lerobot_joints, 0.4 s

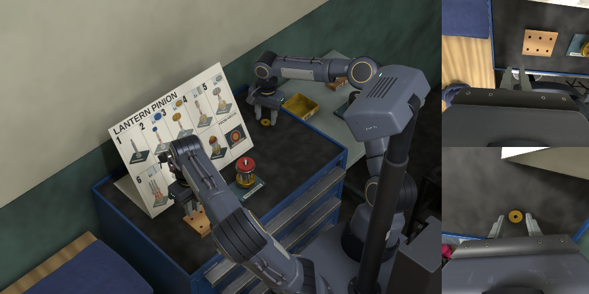R joints 18 45 32 69 -43 78 -86, 577 -252 32, -1 0 -100, 97 26 -1, 45. L joints 45 8 60 101 -26 82 20, 384 239 162, 0 0 -100, -1 -100 0, 15. Torso joints 535. Base. Camera -466 896 1504, 52 -47 -72, -69 -72 -3
{"right_j1.pos": 18.0, "right_j2.pos": 45.3, "right_j3.pos": 32.5, "right_j4.pos": 69.3, "right_j5.pos": -43.4, "right_j6.pos": 77.8, "right_j7.pos": -85.7, "right_grip.pos": 41, "left_j1.pos": 44.7, "left_j2.pos": 7.8, "left_j3.pos": 59.9, "left_j4.pos": 100.5, "left_j5.pos": -26.4, "left_j6.pos": 82.0, "left_j7.pos": 20.1, "left_grip.pos": 13, "t1.pos": 534.7, "forward.pos": 0.0, "left.pos": 0.0, "turn_left.pos": 0.0}

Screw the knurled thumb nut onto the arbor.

{"right_j1.pos": 18.3, "right_j2.pos": 46.4, "right_j3.pos": 31.8, "right_j4.pos": 70.6, "right_j5.pos": -44.0, "right_j6.pos": 75.5, "right_j7.pos": -85.0, "right_grip.pos": 41, "left_j1.pos": 44.7, "left_j2.pos": 7.8, "left_j3.pos": 59.9, "left_j4.pos": 100.5, "left_j5.pos": -26.4, "left_j6.pos": 82.0, "left_j7.pos": 20.1, "left_grip.pos": 13, "t1.pos": 534.7, "forward.pos": 0.1, "left.pos": 0.2, "turn_left.pos": 0.0}
